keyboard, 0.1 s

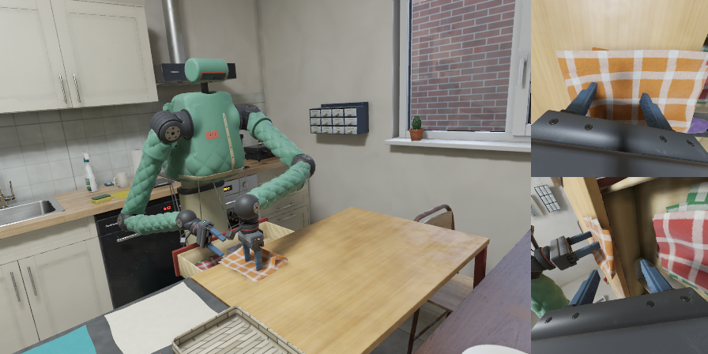R -225 561 1248, 74 41 -53, -26 91 33, 73. L -91 561 1092, 1 100 -1, -49 1 87, 76. Base. Camera 707, -2 23 97, 100 8 0

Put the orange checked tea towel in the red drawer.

L> a5 w4
